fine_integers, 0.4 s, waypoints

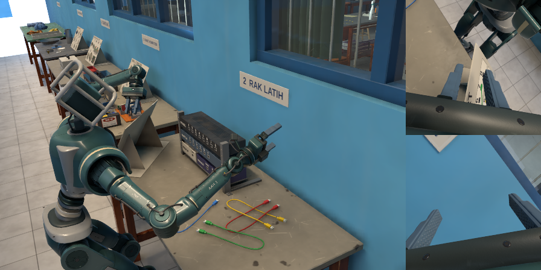R 625 -463 1138, 97 10 24, -16 -47 87, 110. L 320 246 1100, -46 -45 -76, -70 71 1, 34. Base. Camera -209 -1471 1742, 43 81 -41, 87 -50 -7
62497,-46300,113800,12979,9007,17650,11000,32022,24635,110023,9377,-22853,3337,3370,0,0,0

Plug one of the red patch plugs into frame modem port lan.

67434,-41052,102248,22402,5333,18186,11000,32019,24651,110006,9374,-22847,3339,3370,-4,-2,0
